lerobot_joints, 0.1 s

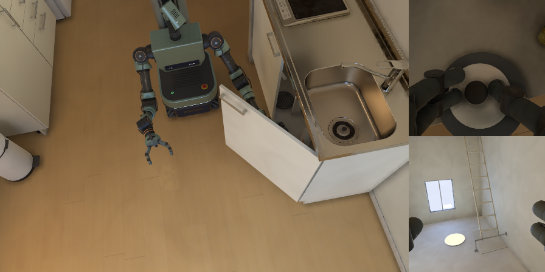R joints 43 4 91 28 -47 -108, 785 -191 479, 95 30 -1, -30 95 -1, 105, tips 0 -62 146, 12 61 146, -12 61 147. L joints 32 22 53 -19 -78 151, 563 584 32, 3 62 -79, 94 -29 -19, 23, tips 0 19 145, 12 -19 147, -12 -21 147. Torso joints 63. Camera 1495 103 2041, -45 -2 -89, 16 98 -11
{"right_j1.pos": 43.1, "right_j2.pos": 3.8, "right_j3.pos": 90.5, "right_j4.pos": 27.8, "right_j5.pos": -46.7, "right_j6.pos": -107.6, "right_grip.pos": 84, "right_thumb_x.pos": 0.0, "right_thumb_y.pos": -61.8, "right_thumb_z.pos": 145.6, "right_index_x.pos": 11.5, "right_index_y.pos": 60.6, "right_index_z.pos": 146.5, "right_middle_x.pos": -11.5, "right_middle_y.pos": 60.9, "right_middle_z.pos": 146.6, "left_j1.pos": 31.6, "left_j2.pos": 22.2, "left_j3.pos": 53.2, "left_j4.pos": -18.6, "left_j5.pos": -77.6, "left_j6.pos": 151.0, "left_grip.pos": 18, "left_thumb_x.pos": 0.0, "left_thumb_y.pos": 19.4, "left_thumb_z.pos": 145.3, "left_index_x.pos": 11.5, "left_index_y.pos": -19.1, "left_index_z.pos": 146.6, "left_middle_x.pos": -11.5, "left_middle_y.pos": -21.4, "left_middle_z.pos": 146.6, "t1.pos": 63.0}

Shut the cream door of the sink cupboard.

{"right_j1.pos": 43.2, "right_j2.pos": 3.8, "right_j3.pos": 90.5, "right_j4.pos": 27.8, "right_j5.pos": -46.7, "right_j6.pos": -107.6, "right_grip.pos": 84, "right_thumb_x.pos": 0.0, "right_thumb_y.pos": -61.9, "right_thumb_z.pos": 145.6, "right_index_x.pos": 11.5, "right_index_y.pos": 60.5, "right_index_z.pos": 147.1, "right_middle_x.pos": -11.5, "right_middle_y.pos": 61.1, "right_middle_z.pos": 146.8, "left_j1.pos": 31.7, "left_j2.pos": 22.2, "left_j3.pos": 53.2, "left_j4.pos": -18.6, "left_j5.pos": -77.6, "left_j6.pos": 151.0, "left_grip.pos": 13, "left_thumb_x.pos": 0.0, "left_thumb_y.pos": 16.6, "left_thumb_z.pos": 145.3, "left_index_x.pos": 11.5, "left_index_y.pos": -15.6, "left_index_z.pos": 146.6, "left_middle_x.pos": -11.5, "left_middle_y.pos": -16.5, "left_middle_z.pos": 146.6, "t1.pos": 63.0}
